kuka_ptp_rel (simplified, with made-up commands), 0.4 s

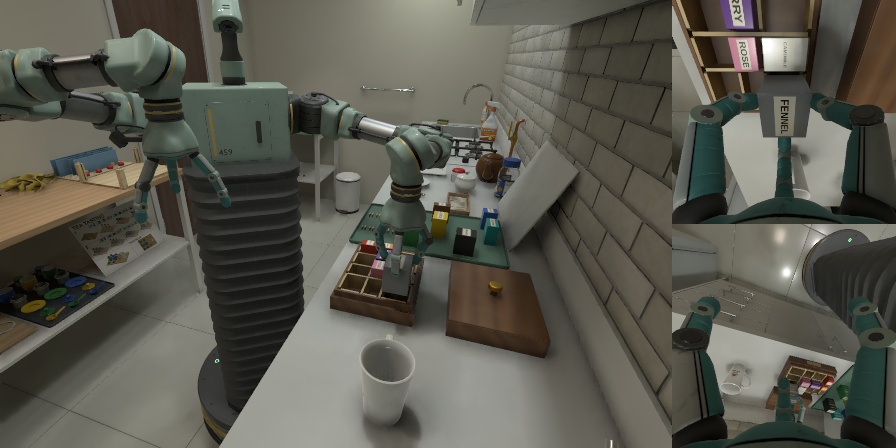R joints 108 33 -86 113 -112 119 86, 423 -122 283, 0 0 -100, -70 71 0, 142, tips 0 -82 146, 71 41 146, -71 41 146. L joints 75 49 -69 98 -144 127 87, 510 302 133, 0 1 -100, 7 100 1, 60, tips 0 40 146, 33 -19 146, -32 -18 146. Torso joints 463. Base. Camera 1082 -7 533, -86 25 -44, 27 96 1

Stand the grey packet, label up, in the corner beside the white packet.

R: GRIP(141.6)
L: PTP_REL {A1 -1.35, A2 0.02, A3 0.22, A4 0.09, A5 -0.23, A6 -1.17, A7 0.58}
L: GRIP(45.7)
